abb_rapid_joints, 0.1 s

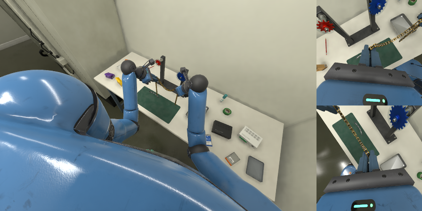R joints -35 28 112 7 -108 160, 522 122 298, 38 40 -83, 83 -54 11, 8. L joints 25 17 127 36 -109 129, 544 293 297, 62 -33 -72, -67 -70 -25, 8. Torso joints 699. Camera 92 33 810, 46 25 -85, 47 -88 0
T_ROB_R: MoveAbsJ [-34.7,28.4,112.4,7.0,-107.5,160.0], vmax, fine, tool0;
T_ROB_R: g_MoveTo 8.0;
T_ROB_L: MoveAbsJ [24.9,16.5,126.6,36.1,-108.7,128.6], vmax, fine, tool0;
T_ROB_L: g_MoveTo 8.1;
Set_torso [698.8];

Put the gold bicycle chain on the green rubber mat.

T_ROB_R: MoveAbsJ [-38.1,24.5,112.0,6.9,-106.1,158.3], vmax, fine, tool0;
T_ROB_R: g_MoveTo 0.0;
T_ROB_L: MoveAbsJ [27.8,9.4,129.5,33.3,-106.5,122.7], vmax, fine, tool0;
T_ROB_L: g_MoveTo 0.1;
